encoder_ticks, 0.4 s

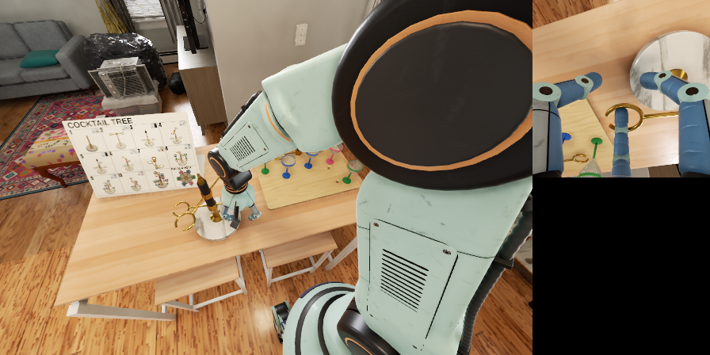R joints -29 12 123 -4 39 -13, 337 186 1004, 1 0 -100, 71 70 1, 49, tips 0 -33 146, 28 16 147, -28 16 147. Torso joints 304. Base. Head -16 52. Camera 42 189 1550, 59 -17 -79, -27 -96 0
1723,2187,3452,1999,2491,1903,49,0,-33,146,28,16,147,-28,16,147,304,0,0,2048,1867,2640

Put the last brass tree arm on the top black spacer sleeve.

1772,2168,3381,2013,2578,1822,49,0,-33,146,27,16,147,-28,16,147,304,0,0,2048,1867,2640
